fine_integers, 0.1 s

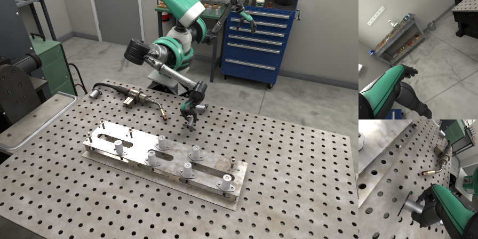R 310 -441 74, 29 12 -95, -95 19 -27, 13, tips 15 28 124, 15 67 125, 6 44 63, -10 41 57, -22 41 51. L 368 468 230, 0 0 -100, -100 0 0, 96, tips 15 12 123, 21 -106 124, 4 -106 125, -13 -107 122, -28 -104 102. Base. Camera 644 -1380 916, -30 70 -64, 92 39 0
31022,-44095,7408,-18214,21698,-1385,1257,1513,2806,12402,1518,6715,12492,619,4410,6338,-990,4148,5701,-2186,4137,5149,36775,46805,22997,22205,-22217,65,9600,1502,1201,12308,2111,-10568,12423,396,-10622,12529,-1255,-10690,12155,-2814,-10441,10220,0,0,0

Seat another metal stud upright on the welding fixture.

31275,-43952,7785,-16276,21698,-668,0,1803,5507,11406,1930,4086,11496,619,4510,6270,-994,4242,5618,-2144,4120,5186,36775,46804,22999,22211,-22221,57,9600,1502,1201,12308,2111,-10568,12423,396,-10622,12529,-1255,-10690,12154,-2814,-10441,10220,0,1,0
